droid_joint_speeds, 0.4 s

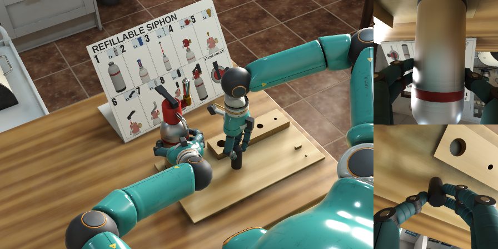R joints 88 86 -83 115 -85 75 -53, 412 -325 922, -1 0 -100, 17 -98 0, 19, tips 0 -19 145, 12 17 146, -12 18 146. L joints 101 13 -92 87 18 -56 7, 537 -232 959, 74 -50 -44, 56 83 -1, 64, tips 0 45 145, 12 -36 147, -12 -36 146. Torso joints 469. Base. Camera -118 390 1916, 50 -50 -71, -75 -66 -6

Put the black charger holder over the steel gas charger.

[0.07, 0.04, 0.07, 0.01, 0.09, 0.11, -0.02, 0.96, 0.000, 0.000, 0.000, 0.000, 0.000, 0.000, 0.000, 0.000, 0.000, 0.00, 0.00, 0.00, 0.00, 0.00, 0.00, 0.00, 0.61, 0.000, 0.000, 0.000, 0.000, 0.000, 0.000, 0.000, 0.000, 0.000, 0.000, 0.000, 0.000, 0.000]
